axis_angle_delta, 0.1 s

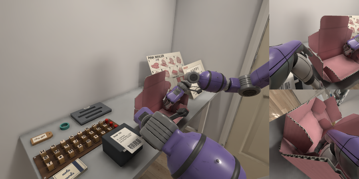R 521 -46 23, 42 1 -91, 2 100 2, 0, tips 17 36 106, 19 50 108, 7 46 62, -10 43 56. L 428 233 112, 9 -61 -79, -96 16 -24, 65, tips 15 8 124, 15 -102 125, 6 -44 74, -10 -40 66. Base. Camera 177 614 449, 62 -68 -39, -73 -68 1

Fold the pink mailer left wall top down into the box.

right position: 0.1 -0.2 -0.9; rotation: -0.26 0.96 -0.04 0.8; thumb: 0.5 2.4 -1.5; index: 0.5 -2.0 -1.7; middle: 0.0 -0.1 0.2; ring: 0.0 0.0 0.0
left position: 0.1 -0.2 -1.4; rotation: -0.83 -0.17 0.53 4.7; gripper: 6.6; index: 0.0 0.0 0.0; middle: 0.0 0.0 0.0; ring: 0.0 0.0 0.0
